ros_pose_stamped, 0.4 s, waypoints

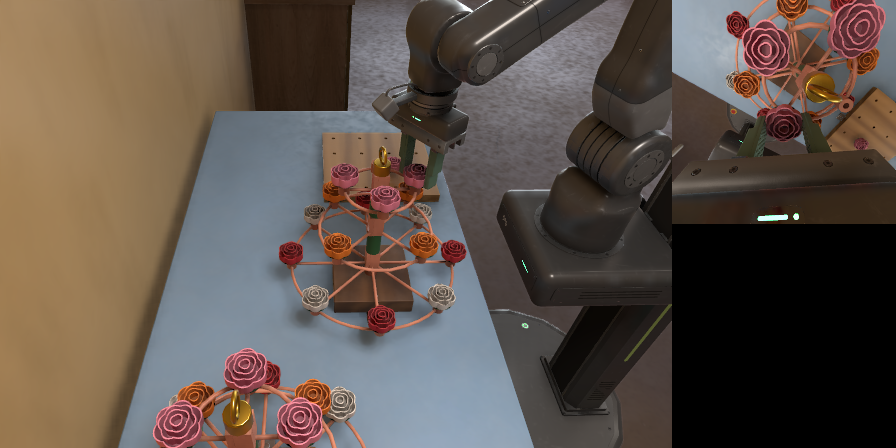R 407 50 269, 0 0 -100, 62 -79 0, 42. Base. Camera 571 662 727, -4 -73 -68, -100 4 2
pose: {position: {x: 0.4066, y: 0.0504, z: 0.2689}, orientation: {x: 0.945, y: 0.327, z: 0.000, w: 0.002}}
gripper: {position: 0.0423}
base: {forward: 0.0000, left: 0.0000, turn_left: 0.000}

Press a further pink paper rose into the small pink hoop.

pose: {position: {x: 0.4073, y: 0.0508, z: 0.2694}, orientation: {x: 0.945, y: 0.327, z: -0.002, w: 0.000}}
gripper: {position: 0.0532}
base: {forward: 0.0000, left: -0.0002, turn_left: 0.000}
